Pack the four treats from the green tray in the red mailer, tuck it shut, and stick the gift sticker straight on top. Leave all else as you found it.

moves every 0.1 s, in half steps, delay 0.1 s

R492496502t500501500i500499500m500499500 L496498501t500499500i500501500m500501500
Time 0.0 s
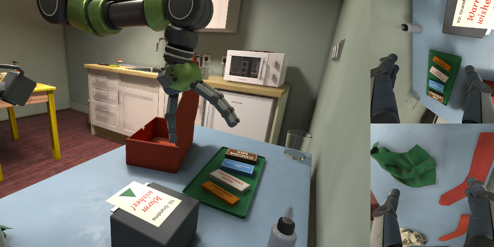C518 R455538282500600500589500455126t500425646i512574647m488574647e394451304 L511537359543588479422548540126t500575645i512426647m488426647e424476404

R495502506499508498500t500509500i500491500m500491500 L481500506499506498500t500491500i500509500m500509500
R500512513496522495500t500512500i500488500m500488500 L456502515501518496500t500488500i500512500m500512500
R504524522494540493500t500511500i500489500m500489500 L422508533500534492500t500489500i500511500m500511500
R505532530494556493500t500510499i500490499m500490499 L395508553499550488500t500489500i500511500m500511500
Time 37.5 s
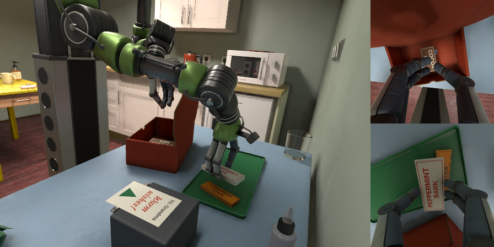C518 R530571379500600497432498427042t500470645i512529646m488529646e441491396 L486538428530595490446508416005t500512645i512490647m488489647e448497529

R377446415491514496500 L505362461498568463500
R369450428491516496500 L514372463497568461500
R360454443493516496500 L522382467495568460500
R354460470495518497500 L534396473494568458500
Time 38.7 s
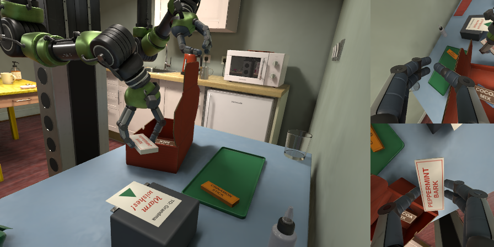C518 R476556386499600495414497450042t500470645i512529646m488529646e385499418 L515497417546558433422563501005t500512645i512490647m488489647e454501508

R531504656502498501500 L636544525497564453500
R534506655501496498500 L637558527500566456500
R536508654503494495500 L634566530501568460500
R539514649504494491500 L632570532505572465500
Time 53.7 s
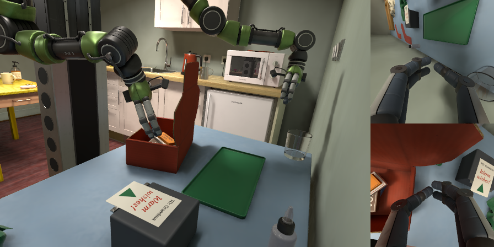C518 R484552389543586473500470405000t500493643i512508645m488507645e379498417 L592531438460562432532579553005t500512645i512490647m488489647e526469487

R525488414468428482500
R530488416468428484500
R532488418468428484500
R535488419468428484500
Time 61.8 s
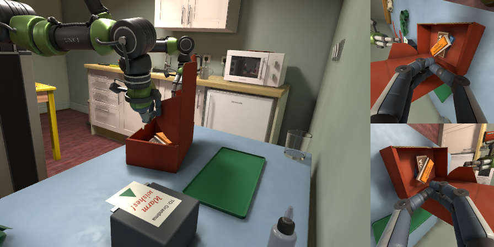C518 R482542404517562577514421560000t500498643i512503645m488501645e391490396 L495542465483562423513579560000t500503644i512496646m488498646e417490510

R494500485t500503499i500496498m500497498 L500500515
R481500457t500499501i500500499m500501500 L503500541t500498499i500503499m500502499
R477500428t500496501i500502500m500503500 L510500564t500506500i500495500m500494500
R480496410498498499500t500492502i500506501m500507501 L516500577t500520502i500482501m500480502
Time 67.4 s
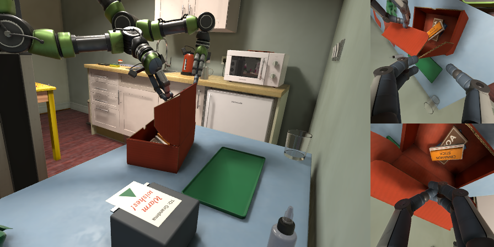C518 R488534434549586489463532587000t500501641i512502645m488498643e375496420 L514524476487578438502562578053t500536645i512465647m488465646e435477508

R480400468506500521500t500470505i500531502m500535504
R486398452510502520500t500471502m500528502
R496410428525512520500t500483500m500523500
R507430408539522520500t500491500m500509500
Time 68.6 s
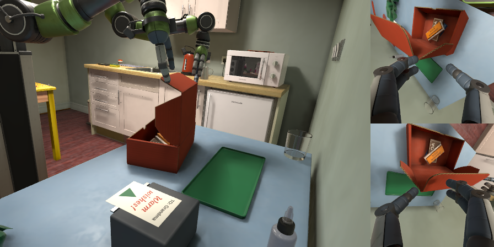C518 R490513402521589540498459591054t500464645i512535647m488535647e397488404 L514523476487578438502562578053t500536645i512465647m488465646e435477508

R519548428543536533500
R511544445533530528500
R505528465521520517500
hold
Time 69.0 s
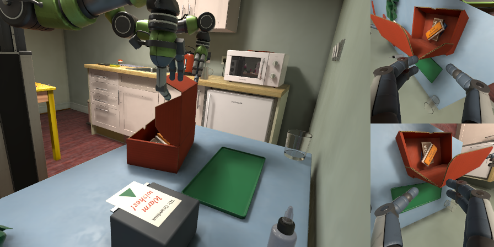C518 R494521391515580559526440575054t500464645i512535647m488535647e407479393 L514524475487578438502562578053t500536645i512465647m488465646e435477508

hold
hold
hold
hold
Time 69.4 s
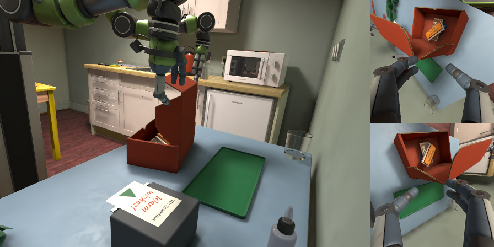C518 R494522389515577562532437571054t500464645i512535647m488535647e408478391 L514523475487578438502562578053t500536645i512465647m488465646e435477508

R502504520 L493500477
R505508538499502498500 L489502453499502498500
R507510554 L483504434
R508512556499504498500 L484506432
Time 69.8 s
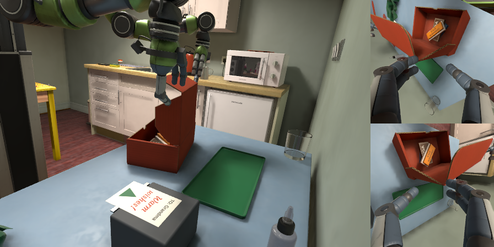C518 R495523391516577561532437571054t500464645i512535647m488535647e408478392 L513524473487578438502562578053t500536645i512465647m488465646e434477507

R505518546 L486514446499500498500
R503524532 L490522465
R501524518502502499500 L493524483498498499500
R499522511506504498500 L496522493494496500500
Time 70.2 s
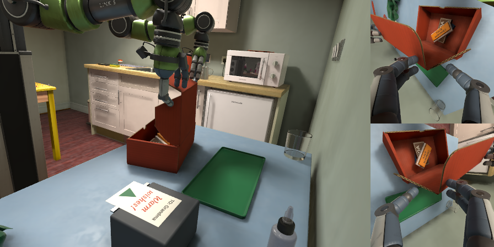C518 R496526399517577561533437571054t500464645i512535647m488535647e408479396 L512526463487578438503562578053t500536645i512465647m488465646e433477503

R494520508517516495500 L493518498482484503500
R490518507529528492500 L487516500469472507500
R488516508535534490500i500499500 L485514500463466509500
R488514510536534489500 L485512498463466509500
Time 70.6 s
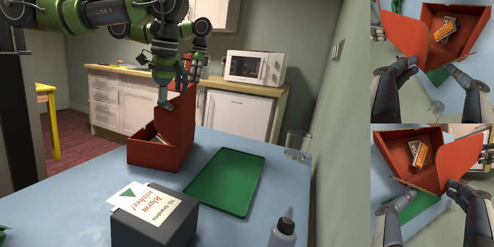C518 R496529400523572566536431563054t500464645i512536647m488535647e405481395 L511529462491572431497569573054t500536645i512465647m488465646e431480505

R493512510534530488500 L489510497465470508500
R495512510534526488500i500499500 L490510495464474506500
R496512509533524486500m500499500 L492510494464476504500
R496510509533522486500 L492510494464478504500i500501500
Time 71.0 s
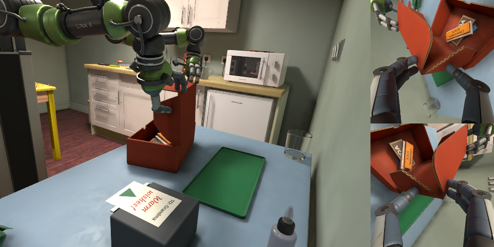C518 R495531402539556573540418541054t500464645i512535646m488536647e398486394 L509531461502556417483582555054t500536645i512465647m488465646e426484509

R496508507524516489500i500498500 L494506495473484501500
R497504505515510494500
Rm500498499 L498500499t500500501
R499502502502502499500m500497499 L498500501498500501500
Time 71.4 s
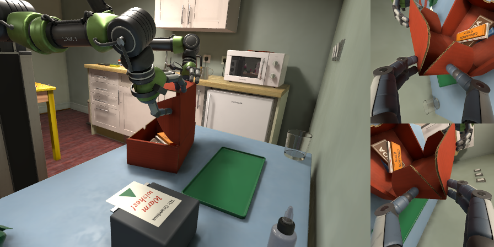C518 R495532403550542576538411525055t500464645i512536646m488536647e393489394 L509532460510542410477589539054t500536645i512465647m488465646e421487512

hold
hold
R483504507497498490500 L484504503495504489500
R467508509496496480500i500497501 L471506506492506479500
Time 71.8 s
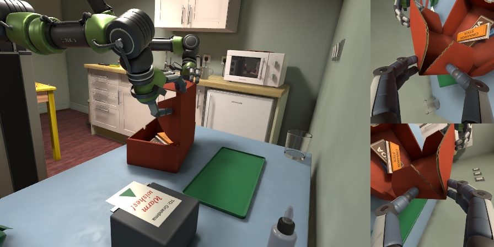C518 R495532403550541576538411524055t500464645i512536646m488536646e392489394 L509532460510542410477589539054t500536646i512465647m488465646e421487512

R454512513495488474500m500497500 L457512508491514476500
R450516514497482474500 L451514510491520476500i500502500
R451520516497476476500m500496500 L451518510491524478500
R453524516496476478500i500497500 L453522511492524479500t500499499i500502500
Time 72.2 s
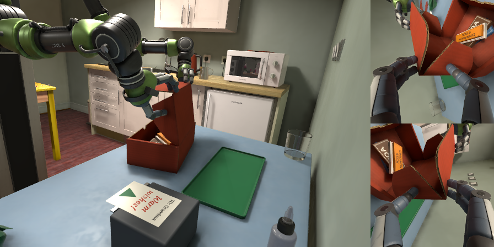C518 R490533404551537578526407527055t500463645i512535647m488536647e385493396 L503533461508537408490593536055t500537646i512464647m488464646e414491514

R454526515496474480500 L455526511493524481500
R454530515494476481500 L455528511494524481500
R457532517493476481500 L457530510496524480500
R459536516493476481500i500498499 L459532508496524480500
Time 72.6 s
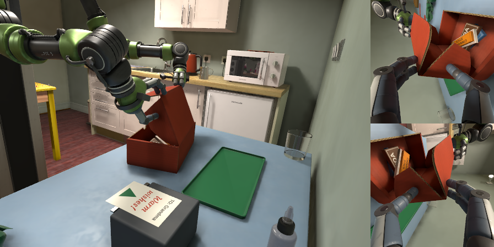C518 R482537406544533584511406531055t500463645i512535647m488535647e379495397 L496537463499533406505594533055t500536645i512465647m488464646e409493515

R461536516491476482500 L460534507498524480500
R463540515491476482500 L462536507498522480500
R465542514489478482500 L465540508500522479500
R468540511487478485500t500502501i500499500 L469540507503522480500
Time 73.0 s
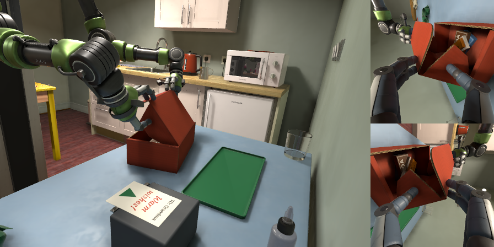C518 R476542408536532587496407536054t500463645i512534646m488535646e375496398 L490543464490533406521593530055t500537645i512465647m488464646e406495515

R473532508480482489500 L475530507511518482500
R480520504474486495500 L483518507522514483500
R486508502465490502500t500502500 L490506507532508487500t500498500
R491498498464494506500 L496494507534504488500t500503500i500496499m500496500
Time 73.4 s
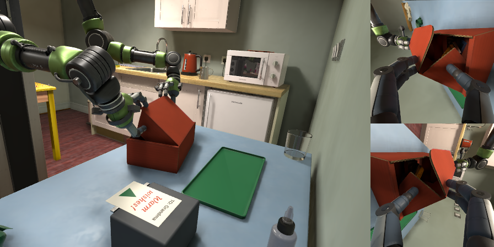C518 R471548409529538588486411544054t500463646i512534646m488534646e373497399 L485548466484539409534589532055t500537645i512465647m488465646e403496515

R494496500473498508500t500502499i500499500 L504476515525502493500t500513500i500486499m500487500
R496496499485500504500i500499500m500499500 L512460521515504494500t500525500i500475499m500479500
Rt500502499i500499500 L515454516511514486500t500525500i500475500m500476500
Ri500499500 L516456504512528476500t500516500i500483500m500483500
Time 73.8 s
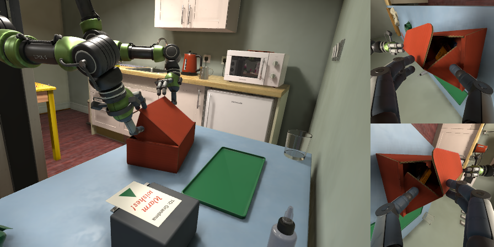C518 R470548408526553581487419557053t500464646i512534647m488534646e372498401 L485546468484553417539581544076t500548646i512454646m488454647e401496514

Rt500499500i500501500 L514462485517540466500i500493500
R498500501i500501500 L511468474520548461500
L506476465524554460500
Rm500500501 L501482460526556459500
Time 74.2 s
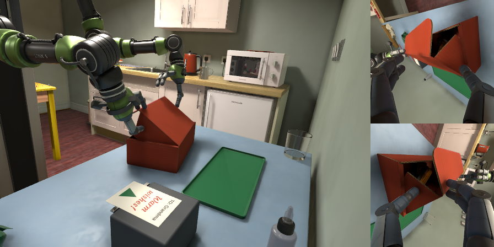C518 R470548408526553580487419558053t500465645i512535646m488534646e372498401 L488540467479563426559569542109t500564646i512438647m488438647e404496513

L494488452529558463500
Ri500499500 L487494448532558468500
L483500440534560473500
Rm500500499 L480504437537560477500
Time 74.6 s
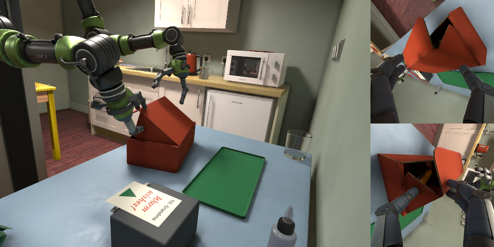C518 R470548408526553580487419558054t500464646i512535646m488534647e372498401 L488538460472579446584548527109t500564646i512438647m488438647e405495508

L483508434538562481500
L486512431537562485500
Rm500501500 L490514430538560487500
L491518432536558487500
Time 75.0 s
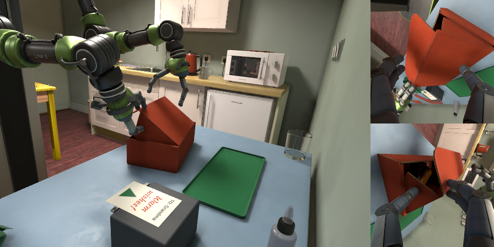C518 R470548408526553580487419558054t500464646i512535646m488535646e372498401 L486540450468591475594534504109t500564646i512438647m488438647e409492500

L492518442530550489500
L493516454524542491500
L496510472515526494500
hold
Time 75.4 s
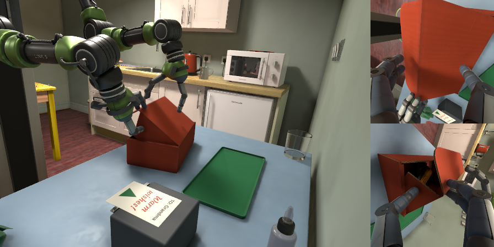C518 R470548408526553580487419558054t500464646i512535647m488535646e372498401 L485543441470595503594530482109t500564646i512438647m488438647e413488490

L498500499501504498500
hold
Ri500498500
hold
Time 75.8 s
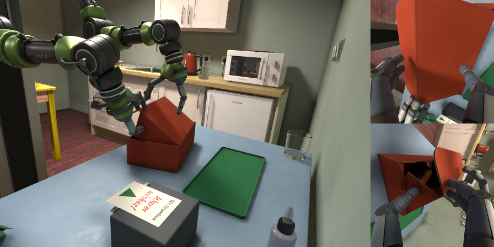C518 R470548408526553580487419558054t500464646i512535647m488535646e372498401 L485544439472596507593529477109t500564646i512438647m488438647e413487489

hold
hold
R499500502 L499500502
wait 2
L495508504t500499500i500501500
Rm500500501 L491518505499500498500t500490501i500508501m500507501
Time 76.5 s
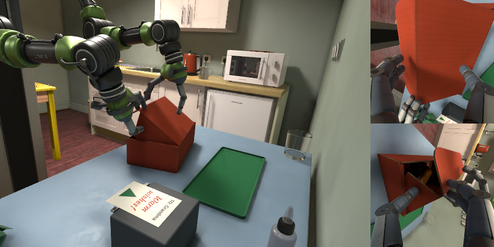C518 R470548408526553581487419558054t500464646i512535647m488535646e372498401 L485544439472596507593529477109t500564646i512438647m488438647e413487489

L487526506499500496500t500497500i500504500m500503500
L487526504498498494500t500494501i500505501m500505501
L490520503498498492500t500484501i500513501m500513501
R498496501m500499500 L494514502497500490500t500497499i500499499m500503499
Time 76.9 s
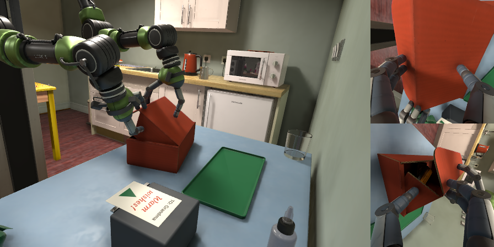C518 R470548408526553581487419558054t500464646i512535647m488535647e372498401 L483548439474596507594527477098t500558646i512443647m488442647e411488490

R497482484i500499500 L498510501497500490500t500499500i500502500m500501500
R493468462500504500500t500504500i500496500m500495499 L498510501497500490500
R489468441504520499500t500512500i500488500m500487499 L500508500497500490500t500496500i500506500m500504500
R483480428510538497500t500512500i500488500 L501506502497500490500
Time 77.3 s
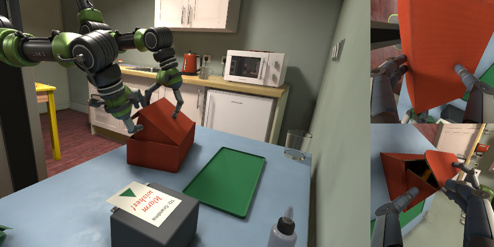C518 R470546405527553580488419558050t500466646i512533647m488533647e372498401 L483550439479598505595522477093t500554646i512444647m488444647e408490491

R482498422513556494500t500512500i500488500m500488500 L502504501497500490500
R484514423513568494500t500504499i500497499m500497499 L502504501497500490500t500497500i500506500m500504500
R488526429513576494500t500514495i500489497m500489497 L504504501t500496500i500507500m500505500
R493534431513578494500t500503500i500498500m500498500 L504504501498500494500m500505500
